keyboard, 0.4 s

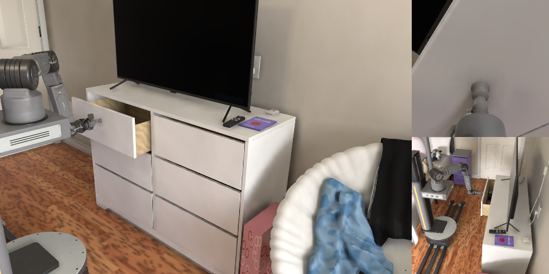R -547 617 1820, 65 0 76, 63 56 -54, 40. Camera 747, 1 36 93, 100 -3 0

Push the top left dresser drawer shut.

> d50 w59
